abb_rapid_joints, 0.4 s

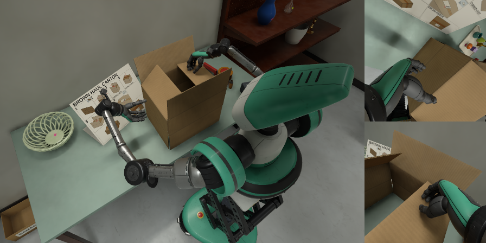R joints 58 38 -36 95 64 -72 28, 584 -122 312, 1 38 -92, 96 26 11, 17, tips 16 32 124, 21 66 126, 4 61 125, -12 62 121, -27 65 109. L joints 53 42 -28 69 97 -97 92, 544 220 260, -14 -98 -13, -18 -10 98, 88, tips 15 4 125, 21 -98 126, 4 -98 126, -13 -99 121, -28 -99 105. Torso joints 318. Base. Camera -162 478 1104, 49 -35 -80, -58 -82 1
T_ROB_R: MoveAbsJ [58.4,38.0,-35.6,94.9,63.7,-72.2,27.6], vmax, fine, tool0;
T_ROB_R: g_MoveTo 16.7;
T_ROB_R: Set_thumb [15.6,32.0,124.1];
T_ROB_R: Set_index [21.4,66.3,126.3];
T_ROB_R: Set_middle [3.9,61.1,124.5];
T_ROB_R: Set_ring [-12.2,61.6,121.1];
T_ROB_R: Set_little [-27.5,64.9,109.0];
T_ROB_L: MoveAbsJ [53.3,42.3,-28.4,68.7,97.1,-97.2,91.6], vmax, fine, tool0;
T_ROB_L: g_MoveTo 87.8;
T_ROB_L: Set_thumb [15.0,4.4,124.5];
T_ROB_L: Set_index [20.8,-98.5,125.6];
T_ROB_L: Set_middle [4.3,-98.3,125.8];
T_ROB_L: Set_ring [-12.7,-98.9,121.4];
T_ROB_L: Set_little [-27.5,-98.5,105.4];
Set_torso [318.3];
Set_base [0.0,0.0,0.0];

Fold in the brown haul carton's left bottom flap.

T_ROB_R: MoveAbsJ [58.1,37.7,-36.4,92.2,63.0,-71.2,25.1], vmax, fine, tool0;
T_ROB_R: g_MoveTo 17.8;
T_ROB_R: Set_thumb [14.9,31.0,124.3];
T_ROB_R: Set_index [20.5,62.2,126.1];
T_ROB_R: Set_middle [3.4,63.5,126.0];
T_ROB_R: Set_ring [-12.4,62.9,121.7];
T_ROB_R: Set_little [-27.5,64.7,109.0];
T_ROB_L: MoveAbsJ [59.4,45.2,-28.0,75.0,89.6,-92.0,62.3], vmax, fine, tool0;
T_ROB_L: g_MoveTo 96.0;
T_ROB_L: Set_thumb [14.9,16.5,121.1];
T_ROB_L: Set_index [20.9,-110.4,122.1];
T_ROB_L: Set_middle [4.2,-110.4,123.6];
T_ROB_L: Set_ring [-12.8,-110.7,119.5];
T_ROB_L: Set_little [-27.8,-107.7,99.7];
Set_base [0.1,0.0,0.0];
